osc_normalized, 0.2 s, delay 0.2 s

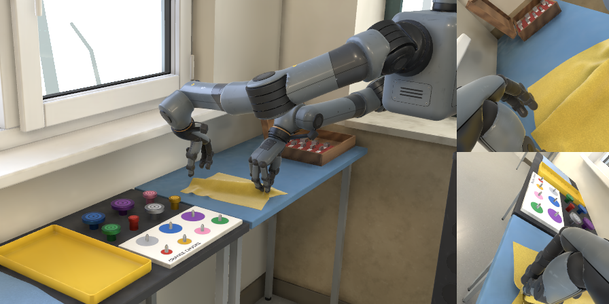R 389 242 35, 0 1 -100, 9 100 1, 0, tips 15 38 124, 23 46 123, 6 48 125, -14 43 56. L 582 314 61, 2 0 -100, -25 97 0, 61, tips 17 -8 124, 27 -85 124, 6 -86 124, -13 -41 67. Base. Camera -543 1459 618, 63 -71 -30, -74 -67 3

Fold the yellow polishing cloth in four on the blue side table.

[0.000, 0.000, 0.000, 0.000, 0.000, 0.000, 1.00, 0.000, 0.000, 0.000, 0.000, 0.000, 0.000, 0.000, 0.000, 0.000, 0.000, 0.000, 0.000, -0.003, -0.041, -0.130, 0.006, 0.004, -0.024, -0.28, 0.000, 0.000, 0.000, 0.000, 0.000, 0.000, 0.000, 0.000, 0.000, 0.000, 0.000, 0.000, 0.000, 0.000, 0.000]
